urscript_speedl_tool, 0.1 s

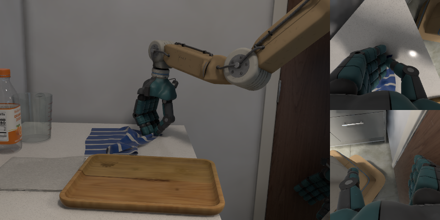R 617 624 1245, -66 75 4, 9 3 100, 156, tips 0 -96 181, 43 93 184, 14 93 184, -14 93 184, -43 93 184. L -25 307 1142, -7 100 4, 84 9 -53, 0, tips 0 14 180, 43 -7 184, 14 -7 184, -14 -7 184, -43 -7 184. Camera 1245, 1 21 98, 100 -3 0

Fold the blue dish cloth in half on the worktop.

speedl(in_tool([0.000, 0.000, 0.000, 0.00, 0.00, 0.00]), a=5) # right
rq_move(0) # right
set_thumb([0.000, 0.000, 0.000]) # right
set_index([0.000, 0.000, 0.000]) # right
set_middle([0.000, 0.000, 0.000]) # right
set_ring([0.000, 0.000, 0.000]) # right
set_little([0.000, 0.000, 0.000]) # right
speedl(in_tool([0.008, -0.011, -0.025, 0.10, 0.04, -0.08]), a=5) # left
rq_move(255) # left
set_thumb([0.000, -0.022, -0.012]) # left
set_index([0.000, 0.010, -0.002]) # left
set_middle([0.000, 0.010, -0.002]) # left
set_ring([0.000, 0.010, -0.002]) # left
set_little([0.000, 0.010, -0.002]) # left
